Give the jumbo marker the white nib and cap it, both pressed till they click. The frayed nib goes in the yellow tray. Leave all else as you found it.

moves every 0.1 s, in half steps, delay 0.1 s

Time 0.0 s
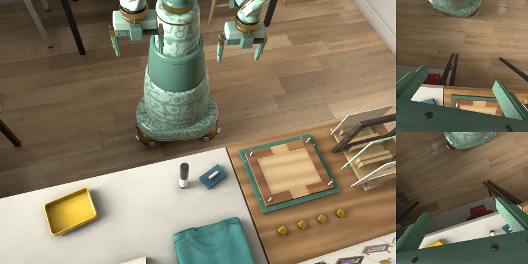C560 R469667413500600499599500513110e406581432 L543679423500600499599500513110e548631495

hold
R493488494501510497500 L503504503499496503500
R482468481500528496460 L510510509497488508460
R472456473503554492500 L516522519492478518500
R464454469506580489500 L521534530489468526500
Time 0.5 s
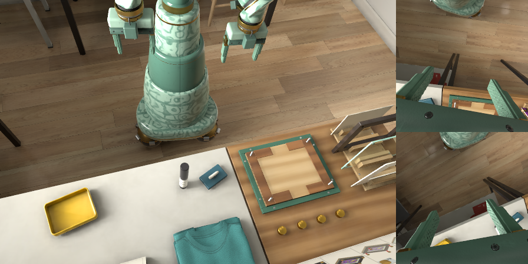C560 R466661410504600500600496492070e401579433 L545681424493600497597507521070e550632499

R459456467509594485500 L530544542490462530500
R454456467511598485500 L532548547492460533500
R450454466516598485500 L533550549495460535500
R451454464518598486500 L533550549497460536500
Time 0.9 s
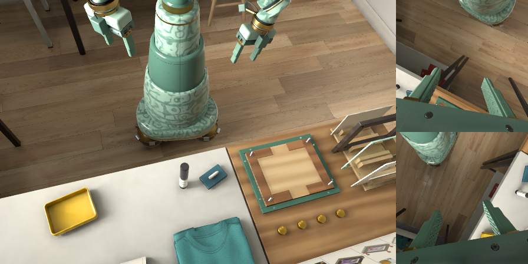C560 R456652402516599502569490428070e389577440 L551691434472595486583531547070e555634513

R454456467523598487500 L531546544497462536500
R459456467525596488500 L528538536500462537500
R466458470528596489500 L523526525502464538500
R474460474530596490500 L515516516503466540500
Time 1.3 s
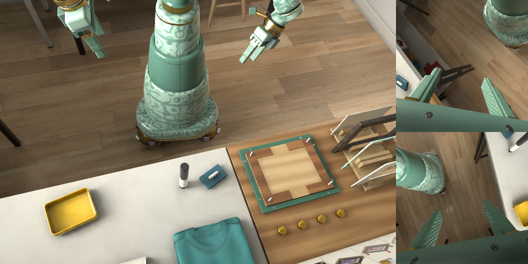C560 R447642395528596504503504400070e383576445 L557700442452584475555551566070e558634520

R482462477534594488500 L508504503506468541500
R490464480537592490500 L501490491508468542500
R500468485539592491500 L492474475510470541500
R511472489542592492500 L484460461513472542500
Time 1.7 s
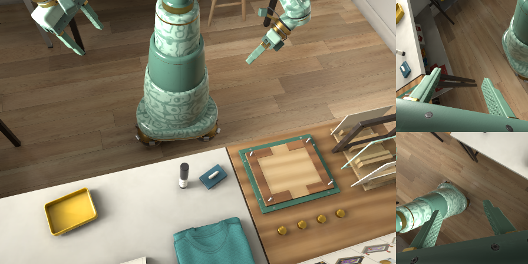C560 R445634391539592507440531426070e381576446 L557698440435568466520558579070e560634518

R519474493544590491500 L476446445513474544500
R528474495548588491500 L469434433513476544500
R537476500551586492500 L462420422514480546500
R542478502551584492500 L459412413516482545500e496494441
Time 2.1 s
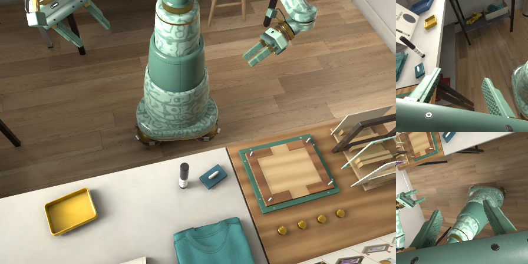C560 R451629390550586509414551492070e383578446 L551684426422548460487551585070e562633509

R545482504552578494500 L456406408515484543500e490492437
R547484505552572494500 L454404407515486542500e489488435
R547482505552568494500 L454404407516488541500e492484432
R545482505552566494500 L456404406516490539500e491480430
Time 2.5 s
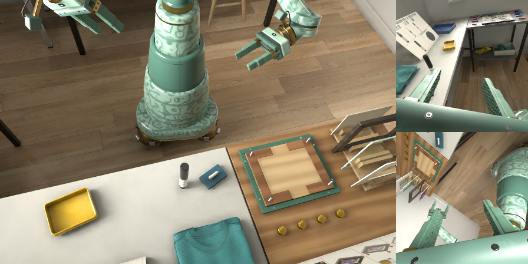C560 R460625391559580510430544556070e386581445 L541664406415528456465532588070e560631494

R545482505552564494500 L456404406516492539500e490476426
R545482504554564495500 L458404407516494541500e488470423
R542478502554560495500 L462408410516496539500e491464424
R534474499551554497500 L466414415514496535500e492458428
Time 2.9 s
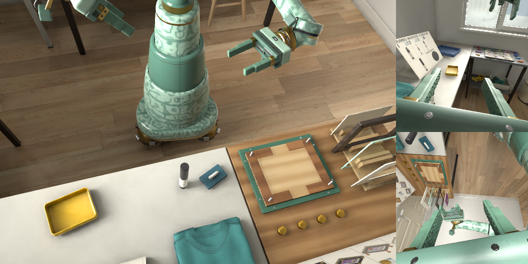C560 R470621391567573511468515593070e389585443 L532643386411507455455509589070e558624478

R525474497536536498500 L473428429510498524500e495460439
R515476494516516498500 L480444445e497466454
R507482495 L489468468
L497486486
